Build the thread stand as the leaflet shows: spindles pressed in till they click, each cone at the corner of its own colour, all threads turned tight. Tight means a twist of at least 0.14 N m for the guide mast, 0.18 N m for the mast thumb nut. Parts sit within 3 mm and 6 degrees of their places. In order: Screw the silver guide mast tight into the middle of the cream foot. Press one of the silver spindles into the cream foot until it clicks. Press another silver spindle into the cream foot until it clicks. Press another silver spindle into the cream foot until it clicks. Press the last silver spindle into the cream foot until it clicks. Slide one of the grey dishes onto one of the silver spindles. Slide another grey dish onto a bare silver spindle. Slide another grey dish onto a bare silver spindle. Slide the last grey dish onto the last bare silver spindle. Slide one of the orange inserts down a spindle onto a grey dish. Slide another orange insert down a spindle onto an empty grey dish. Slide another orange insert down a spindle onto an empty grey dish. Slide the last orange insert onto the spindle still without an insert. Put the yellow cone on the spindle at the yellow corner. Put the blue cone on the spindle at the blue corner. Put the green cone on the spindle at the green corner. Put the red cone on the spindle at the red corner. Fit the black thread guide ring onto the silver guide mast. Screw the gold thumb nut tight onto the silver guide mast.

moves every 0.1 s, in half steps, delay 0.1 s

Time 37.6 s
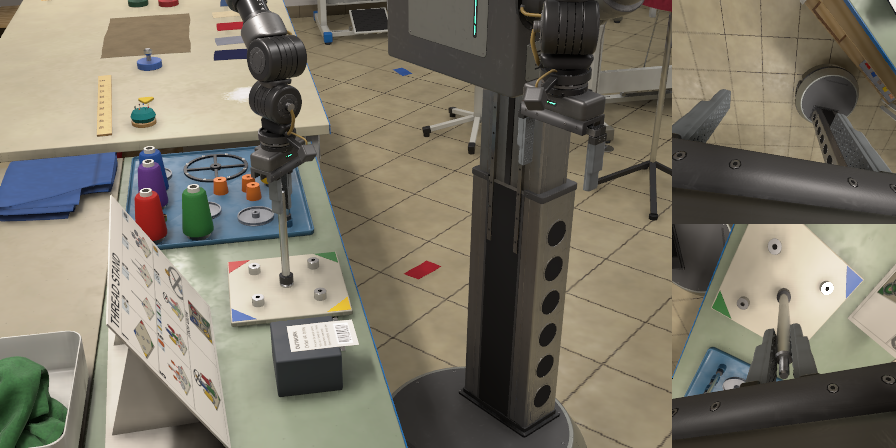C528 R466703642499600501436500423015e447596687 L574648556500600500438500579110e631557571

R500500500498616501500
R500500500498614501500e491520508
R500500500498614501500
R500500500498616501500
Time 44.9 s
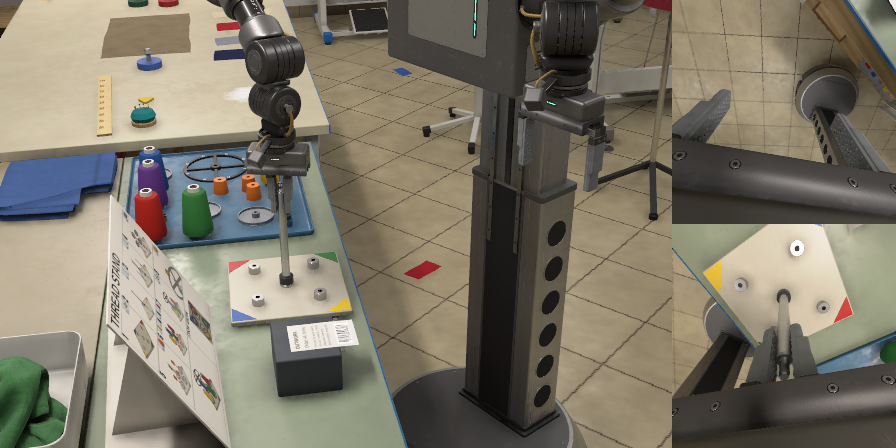C528 R466703642500600501403500524015e444602689 L574648556500600500438500579110e631557571

R503500501500610500500
R503500501500610500500e493518505
R503500501500612500500
R503500501500610500500e496506502
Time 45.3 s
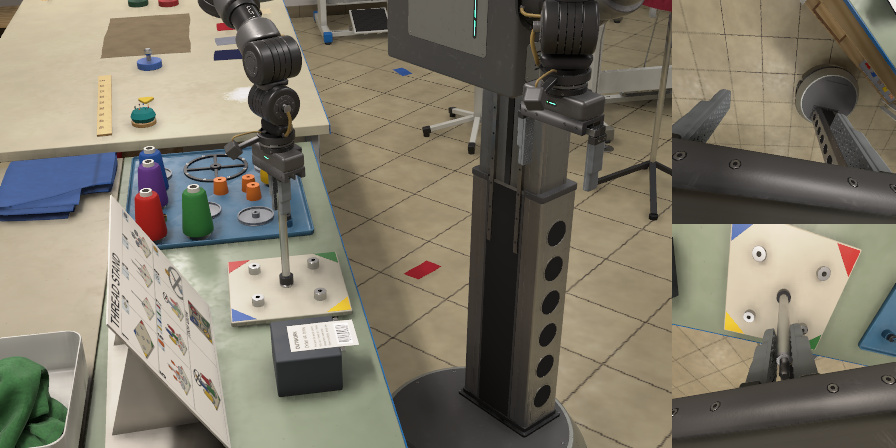C528 R466703642500600501449500586015e443607691 L574648556500600500438500579110e631557571

R503500501500610500500
R502500499500610500500e500502500 Le501500502
R502500499500610500500e501496497 Le503500501
R502500499500610500500
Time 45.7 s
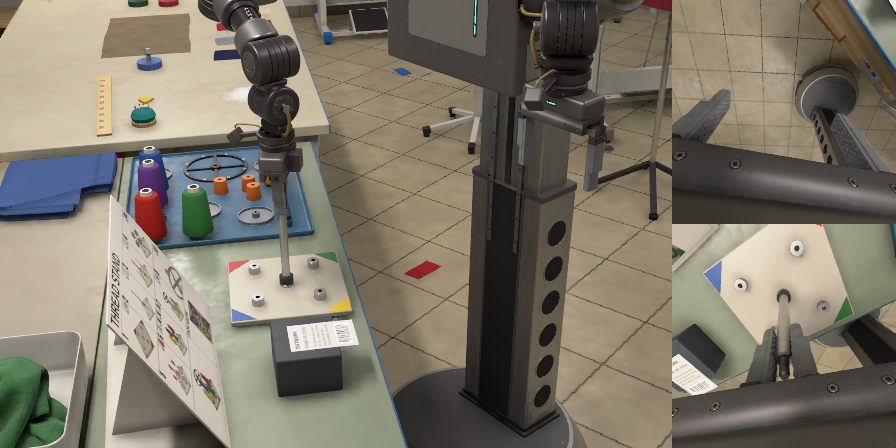C528 R466703642501600500515500599015e442609692 L574648556500600500438500579110e631557571

R502500499500610500500e501496497 Le500500500
R502500499500610500500
R502500499500612500500e499506503
R502500499500612500500e501502502
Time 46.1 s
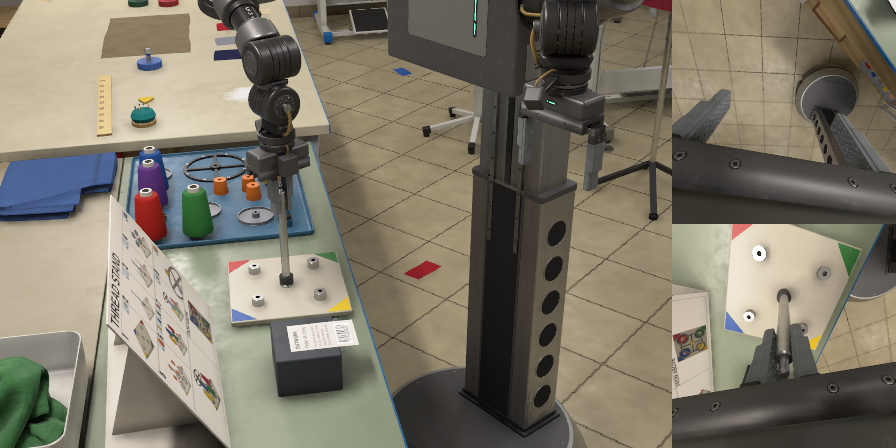C528 R466703642500600500586500551015e442609692 L574648556500600500438500579110e631557571

R500500500500608500500
R501500502499596498500e496508502
R501500502499580498500
R501500502500564500500
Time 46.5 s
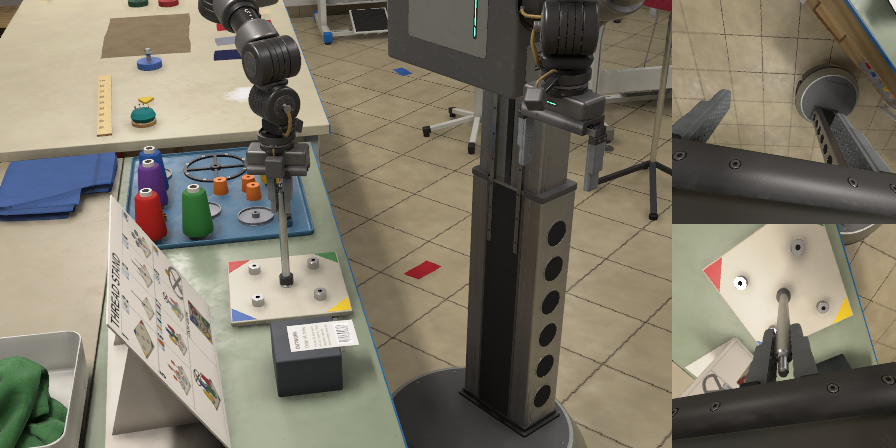C528 R466703642500600499598500480016e442610692 L574648556500600500438500579110e631557571

R503500501499550498500
R502500499499538498500
R503500501501528497500
R503500501501520497500
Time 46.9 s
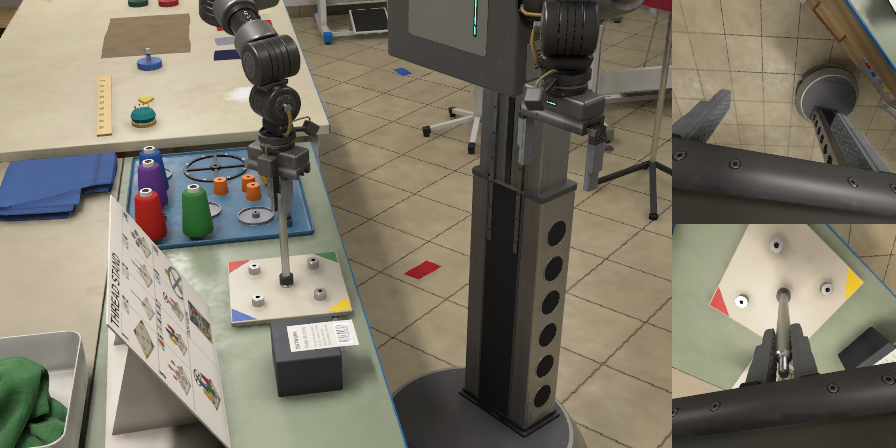C528 R466703642500600499584500445016e442612693 L574648556500600500438500579110e631557571

R503500501500514500500
hold
hold
R503500501500500500511
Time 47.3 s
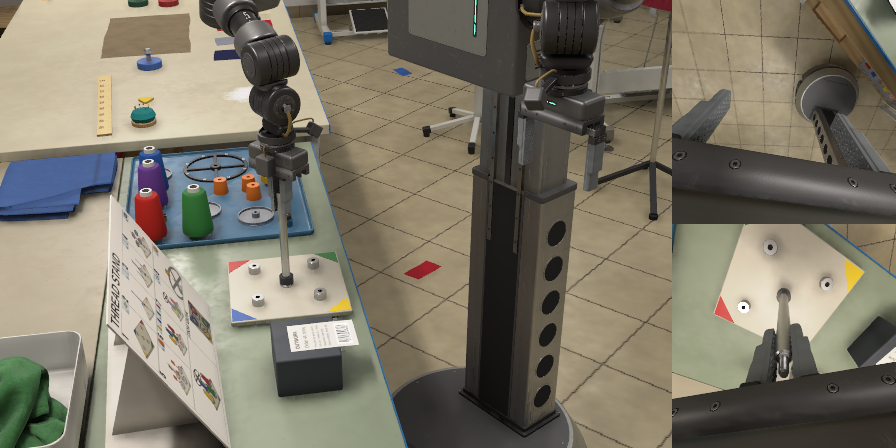C528 R466703642500600500577500437015e442613693 L574648556500600500438500579110e631557571

hold
hold
hold
hold
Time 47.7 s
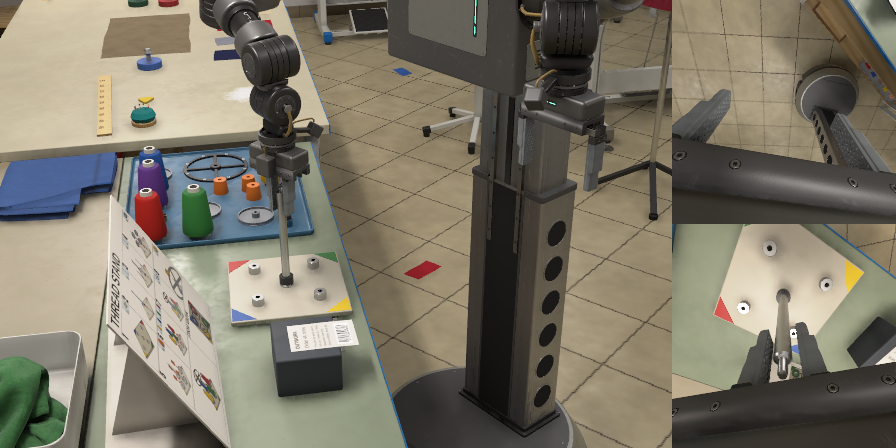C528 R466703642500600500577500437026e442613693 L574648556500600500438500579110e631557571

R498500501500474500500
R498500501500434500500
R500500500500404500500e503476492
R500500500500394500500
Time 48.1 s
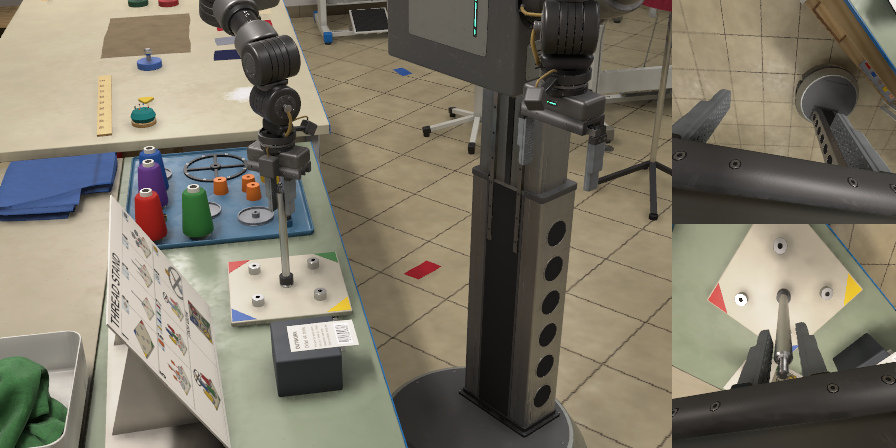C528 R466704642500600499593500462026e442612693 L574648556500600500438500579110e631557571

R500498500500394500500
R500498500500394500500
R500498500500420500500e506478493
R500500500500462500500
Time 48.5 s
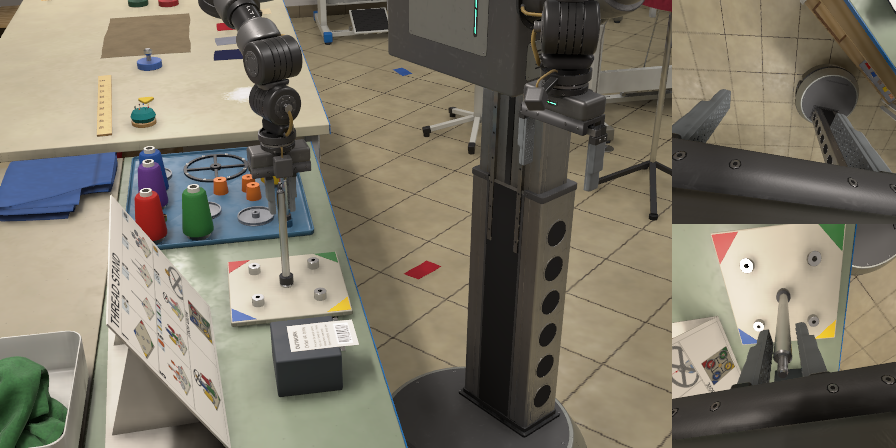C528 R466703642500600500594500535026e442608691 L575648556500600500438500579110e631557571

hold
R501500502500500500474
hold
R498500501
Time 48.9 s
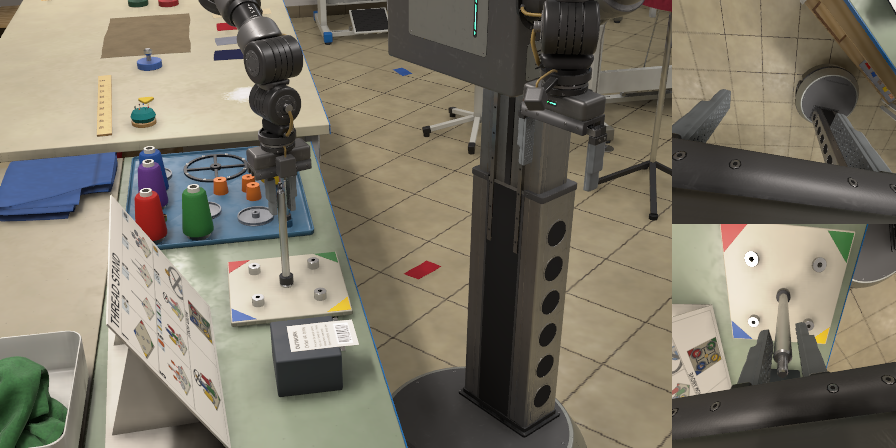C528 R467703642500600500590500543023e443606691 L574648556500600500438500579110e631557571

hold
hold
R501500502500518500500
R501500502500546500500
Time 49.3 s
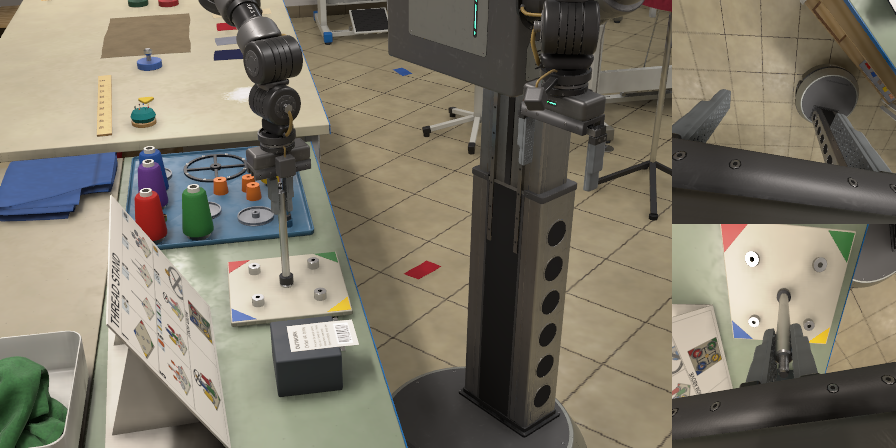C528 R466703642500600500590500543015e443606691 L574648556500600500438500579110e631557571

R500500500500560500500
R500500500500556500500
R501500502500546500500
R501500502500534500500
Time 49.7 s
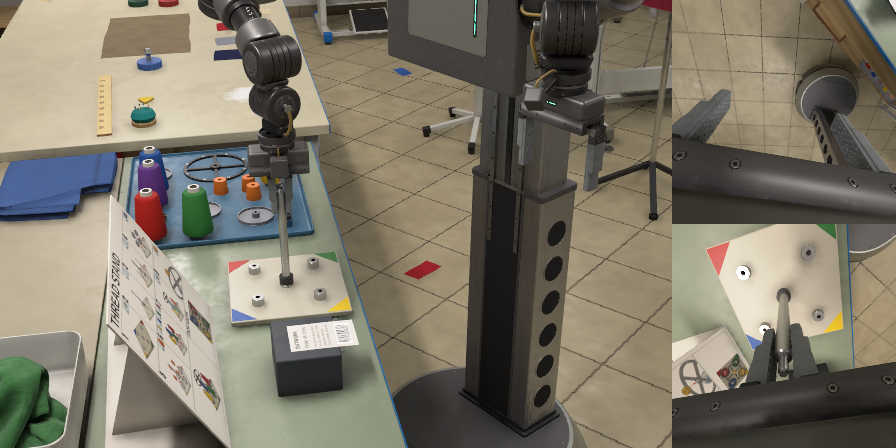C528 R466703642500600500600500506016e442608691 L574648556500600500438500579110e631557571

R501500502499524498500
R501500502500516500500
R503500501500510500500
hold
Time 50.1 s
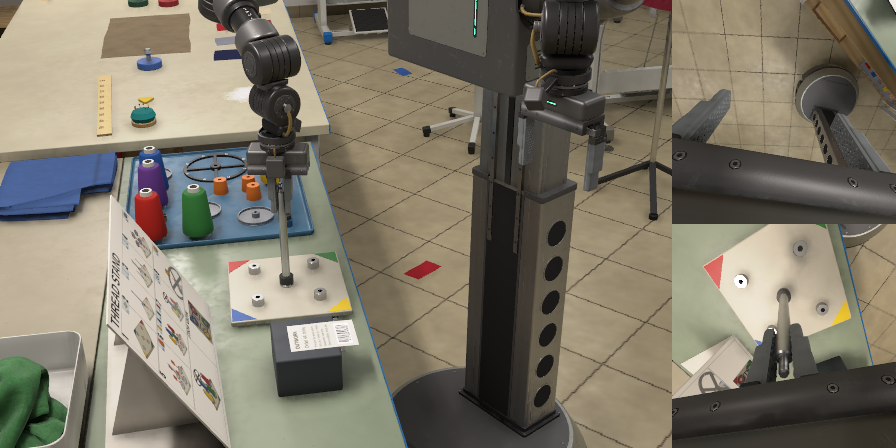C528 R466703642500600499600500491016e442610692 L574648556500600500438500579110e631557571

hold
R500500500500502500523
hold
hold
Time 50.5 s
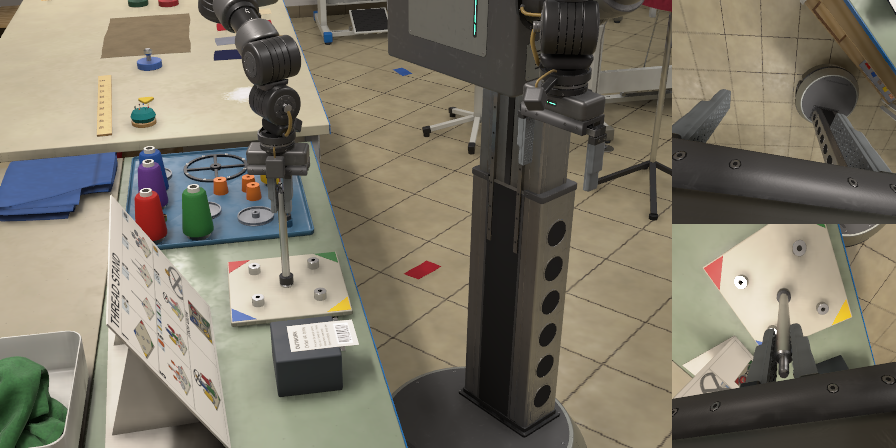C528 R466703642500600500599500490022e442610692 L574648556500600500438500579110e631557571

hold
R500494500
R500470500e498466501
R500444500e504432498
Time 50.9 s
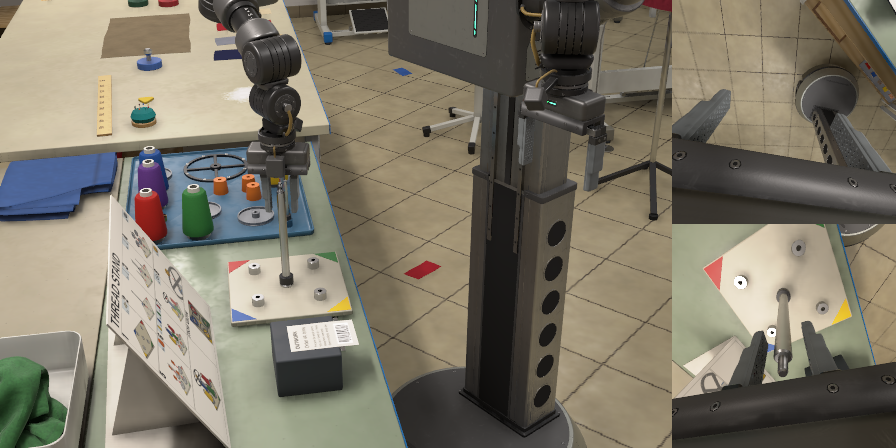C528 R466703642500600500599500489038e442610692 L574648556500600500438500579110e631557571

R501426502e503426503
R502424505e499436512
R500438520e495442519
R496456537e492444527
